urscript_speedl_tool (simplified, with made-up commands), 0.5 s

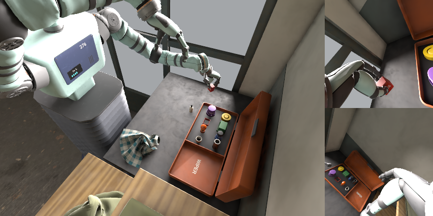R 13 300 463, 0 100 0, 88 0 -47, 81, tips 13 -10 103, 18 89 104, 3 90 105. L 256 682 713, 0 100 0, -94 0 -35, 17, tips 13 -22 104, 18 -52 106, 4 -52 105. Base. Camera 1527, -3 77 64, 100 3 0

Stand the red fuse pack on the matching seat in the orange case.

right: speedl(in_tool([0.000, 0.000, 0.000, 0.00, 0.00, 0.00]), a=5)
right: rq_move(0)
right: set_thumb([0.000, 0.000, 0.000])
right: set_index([0.000, 0.000, 0.000])
right: set_middle([0.000, 0.000, 0.000])
left: speedl(in_tool([0.132, 0.088, -0.007, 0.01, 0.01, 0.70]), a=5)
left: rq_move(248)
left: set_thumb([0.000, 0.000, 0.000])
left: set_index([0.000, 0.000, 0.000])
left: set_middle([0.000, 0.000, 0.000])
set_base([0.000, 0.000, 0.000])
